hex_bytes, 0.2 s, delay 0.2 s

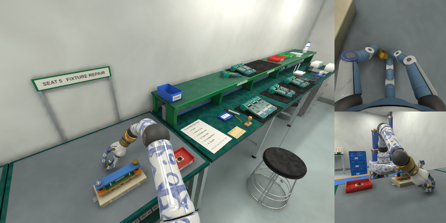R -340 707 560, -66 68 -32, -45 -1 89, 17, tips 0 -38 146, 6 1 148, -5 1 147. Base. Camera 724, 0 54 84, 100 0 0

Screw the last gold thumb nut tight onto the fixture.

800800800800800800E37800800800800800800800800800800800800
